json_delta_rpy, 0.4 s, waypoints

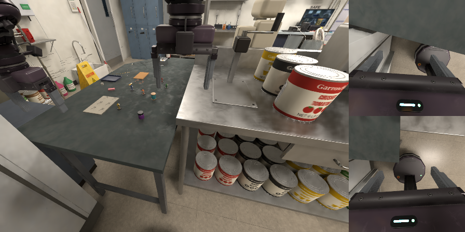R 445 2 300, 0 0 -100, 0 -100 0, 110. L 440 429 209, 0 0 -100, 0 -100 0, 110. Base. Camera 140 7 440, 77 4 -63, 5 -100 0

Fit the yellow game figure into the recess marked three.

{"right": {"position": {"x": -1.1, "y": 0.3, "z": 0.9}, "rotation": {"roll": 0.0, "pitch": -0.1, "yaw": 0.0}}, "left": {"position": {"x": 0.0, "y": 0.3, "z": 0.0}, "rotation": {"roll": 0.0, "pitch": -0.1, "yaw": 0.0}}, "base": {"forward": 77.2, "left": -4.7, "turn_left": -5.1}}
